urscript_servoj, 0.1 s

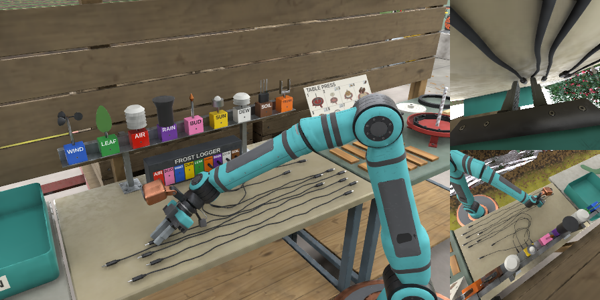R joints -44 13 110 75 35 -100, 550 643 18, 5 82 -57, -100 6 0, 23. Camera -346 925 768, 76 -47 -44, -54 -84 -4
servoj([-0.7656, 0.2250, 1.9233, 1.3138, 0.6159, -1.7444])
rq_move(201)

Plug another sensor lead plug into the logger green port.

servoj([-0.7669, 0.2276, 1.9233, 1.3004, 0.6131, -1.7336])
rq_move(254)
